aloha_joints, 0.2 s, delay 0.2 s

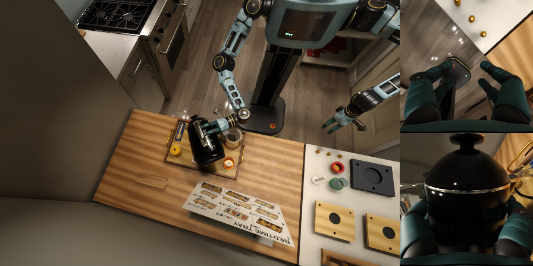R joints 41 25 -54 71 -42 -87 -96, 650 -358 213, 60 -80 -3, -19 -10 -98, 112, tips 18 -65 130, 19 71 128, -19 75 125, -19 -72 127. L joints 94 64 -111 112 -96 68 3, 446 256 141, 6 -6 -100, 69 -72 8, 47, tips 19 32 130, 19 -31 131, -19 -31 131, -19 31 131. Torso joints 766. Base. Camera 969 -211 1035, -36 -18 -92, -25 96 -9
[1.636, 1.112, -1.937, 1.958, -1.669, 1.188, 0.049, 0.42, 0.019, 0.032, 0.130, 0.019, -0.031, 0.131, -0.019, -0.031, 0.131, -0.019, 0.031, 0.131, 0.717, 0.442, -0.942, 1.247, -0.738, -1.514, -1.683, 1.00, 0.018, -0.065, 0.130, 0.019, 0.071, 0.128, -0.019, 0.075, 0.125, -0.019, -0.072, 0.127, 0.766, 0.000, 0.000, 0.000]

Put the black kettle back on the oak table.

[1.637, 1.118, -1.938, 1.964, -1.672, 1.187, 0.050, 0.42, 0.019, 0.031, 0.130, 0.019, -0.032, 0.131, -0.019, -0.031, 0.131, -0.019, 0.031, 0.131, 0.711, 0.448, -0.935, 1.274, -0.744, -1.525, -1.669, 0.93, 0.018, -0.039, 0.134, 0.019, 0.021, 0.134, -0.019, 0.024, 0.134, -0.019, -0.024, 0.134, 0.767, 0.000, 0.000, 0.000]
